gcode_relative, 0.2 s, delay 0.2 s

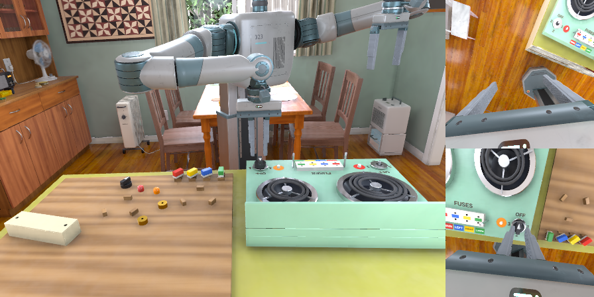R 460 -280 122, 0 0 -100, -51 -86 0, 28. L 459 262 329, 0 0 -100, 0 -100 0, 128. Base. Camera 1165 -752 507, -82 40 -40, 46 89 -5

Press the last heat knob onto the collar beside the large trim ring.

T1 G91 G1 X-19.8 Y-43.3 Z1.4 A0.0 B0.0 C-2.1 S27.7
T2 G91 G1 X-0.3 Y-0.5 Z0.2
